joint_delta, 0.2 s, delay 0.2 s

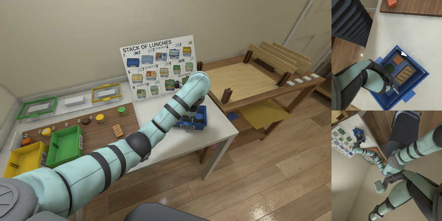R joints 142 135 -75 81 -60 151 -65, 140 -453 629, 38 83 41, -28 53 -80, 81, tips 13 -10 103, 18 89 104, 3 90 105. L joints 57 -2 -15 73 66 -142 -84, 576 47 89, 71 10 -70, 69 9 72, 4, tips 12 -31 104, 20 -48 105, 5 -48 106. Torso joints 245. Base. Head 16 42. Camera 136 20 569, 63 21 -75, 28 -96 -4

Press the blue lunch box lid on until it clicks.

R500500498500500500498500 L502534447475510577479501t500501500i500500500m500500500 B500500500
